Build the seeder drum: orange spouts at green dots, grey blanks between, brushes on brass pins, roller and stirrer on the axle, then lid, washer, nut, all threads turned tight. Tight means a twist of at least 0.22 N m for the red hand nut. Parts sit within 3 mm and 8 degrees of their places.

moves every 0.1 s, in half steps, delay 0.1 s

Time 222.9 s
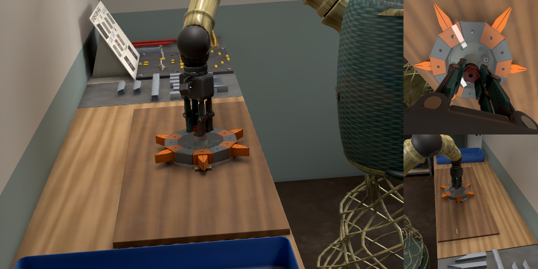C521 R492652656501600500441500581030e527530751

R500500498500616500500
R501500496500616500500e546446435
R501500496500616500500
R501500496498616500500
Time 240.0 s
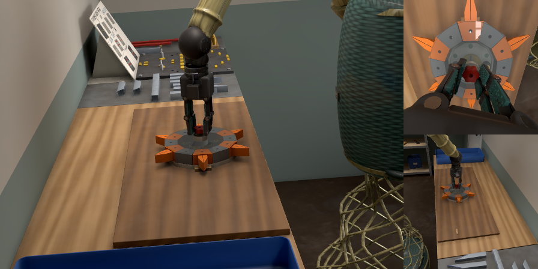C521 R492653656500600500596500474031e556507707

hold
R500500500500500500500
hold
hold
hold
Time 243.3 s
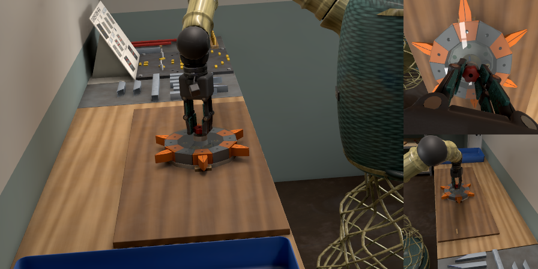C521 R492653656501600500407501538031e520542760

R500502498500564500500e518470479
R500502498500564500500
R500502498500562500500e516470477
R500500498500548500500
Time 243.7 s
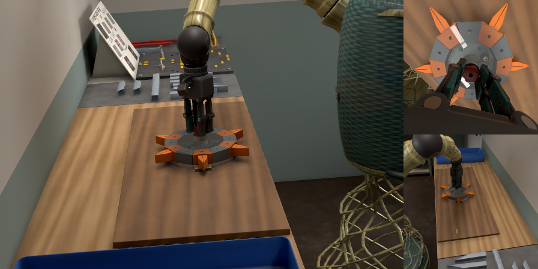C521 R492653656501600500434501575031e524535755

R500500498500482500500
hold
hold
hold
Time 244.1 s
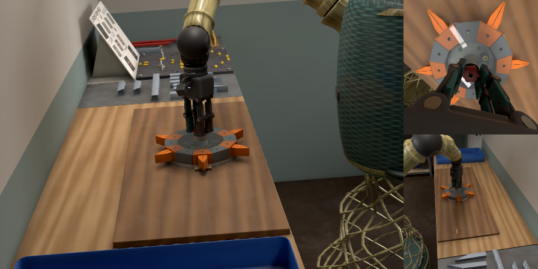C521 R492653656501600500433501574031e524534754

hold
R500500498500510500500
R500500498500520500500
R500500498500518500500
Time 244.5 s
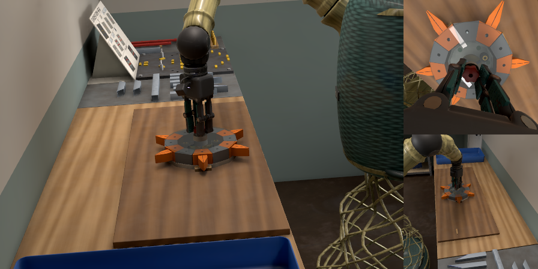C521 R492653656501600500436500577031e524534754

hold
hold
R500500498500502500519
hold
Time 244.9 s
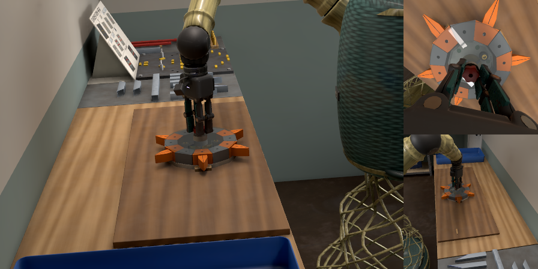C521 R492653656501600500440500580031e525532753

hold
hold
R500498502
R500488500e502502511
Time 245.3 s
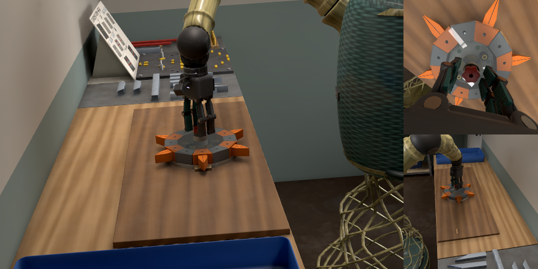C521 R492653656501600500441500581050e525532753

R500474500
R502452500
R502432500
R500424500e525478521
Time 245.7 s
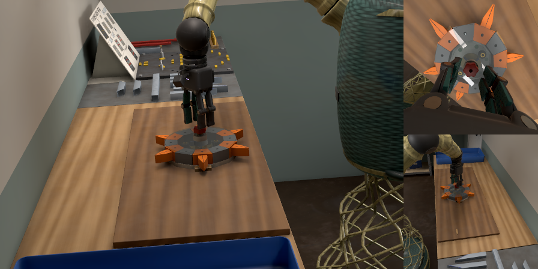C521 R492645656501600500441501581050e527531755

R500426500e521482520
R500446500
R500464500
R500484498
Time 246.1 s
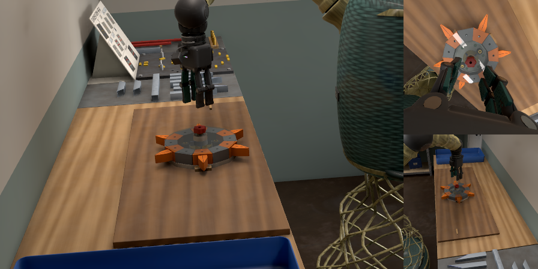C521 R492631656501600500441500581050e532526758

hold
R500500500
hold
hold
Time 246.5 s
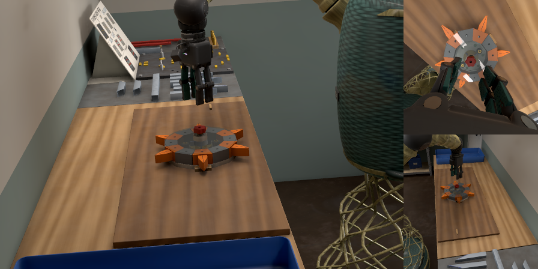C521 R492630656501600500441500581050e533525758

hold
hold
hold
hold
